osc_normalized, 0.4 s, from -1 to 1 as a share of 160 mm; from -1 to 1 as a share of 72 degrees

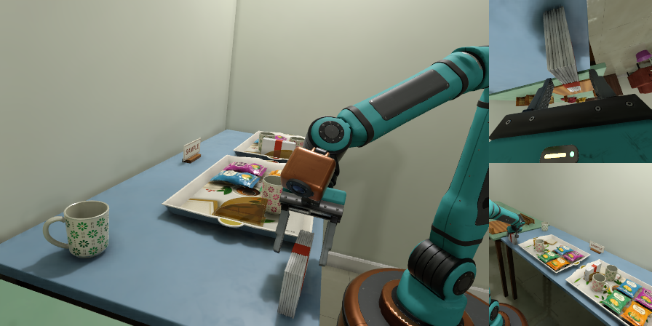R 491 434 76, 6 66 -74, -99 10 1, 69. Camera 506 887 366, 21 -93 -31, -96 -25 11

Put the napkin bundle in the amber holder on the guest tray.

[0.000, 0.000, 0.000, 0.000, 0.000, 0.000, 0.48]
